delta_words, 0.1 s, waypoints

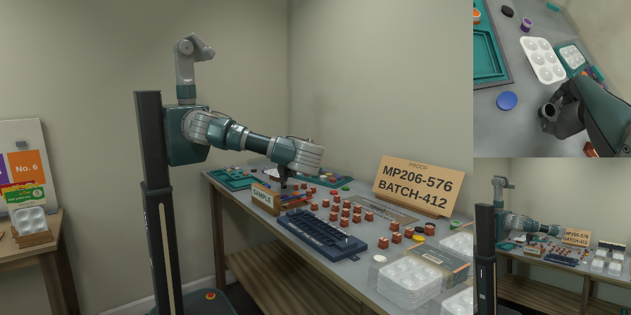R 201 461 1276, 0 100 0, 40 0 92, 19, tips 15 23 124, 15 71 125, 6 43 74, -10 40 66, -21 39 60. Base. Camera 488, -1 25 97, 100 4 0

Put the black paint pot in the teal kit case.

R left 1 up 1 tipleft 1 close 8t500505500i500495500m499500500r499500500l500500498 B500500500
